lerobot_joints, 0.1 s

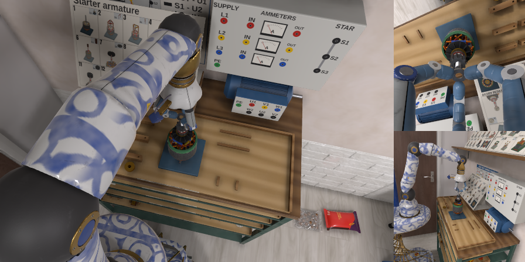R joints 17 8 8 98 -1 75 -49, 455 -65 242, -1 0 -100, 76 65 -1, 17, tips 0 -17 133, 14 8 133, -15 8 133. Torso joints 506. Base. Camera 120 -158 797, 48 7 -87, 22 -97 4
{"j1.pos": 16.6, "j2.pos": 7.7, "j3.pos": 8.1, "j4.pos": 97.9, "j5.pos": -1.1, "j6.pos": 75.0, "j7.pos": -48.8, "grip.pos": 12, "thumb_x.pos": 0.0, "thumb_y.pos": -16.9, "thumb_z.pos": 132.6, "index_x.pos": 14.3, "index_y.pos": 8.1, "index_z.pos": 132.6, "middle_x.pos": -14.8, "middle_y.pos": 8.0, "middle_z.pos": 132.6, "t1.pos": 505.6, "forward.pos": 0.0, "left.pos": 0.0, "turn_left.pos": 0.0}

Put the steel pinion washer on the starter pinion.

{"j1.pos": 16.5, "j2.pos": 7.6, "j3.pos": 8.1, "j4.pos": 98.1, "j5.pos": -1.2, "j6.pos": 74.8, "j7.pos": -48.7, "grip.pos": 2, "thumb_x.pos": 0.0, "thumb_y.pos": -14.1, "thumb_z.pos": 131.0, "index_x.pos": 9.7, "index_y.pos": 5.5, "index_z.pos": 130.2, "middle_x.pos": -10.8, "middle_y.pos": 5.6, "middle_z.pos": 130.0, "t1.pos": 505.6, "forward.pos": 0.0, "left.pos": 0.0, "turn_left.pos": 0.0}
